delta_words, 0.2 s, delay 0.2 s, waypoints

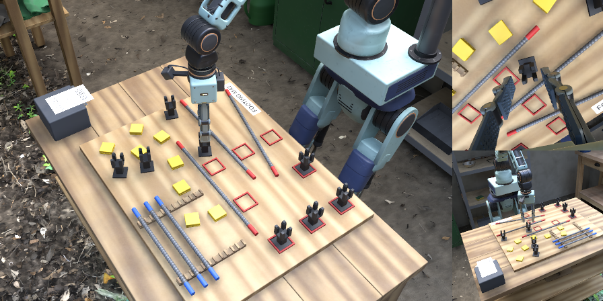R -54 928 938, 0 100 0, -11 0 99, 47. Base. Camera 1893, 0 73 68, 100 0 0

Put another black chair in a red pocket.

R left 1 down 42 away 1 tipaway 0 B500500500
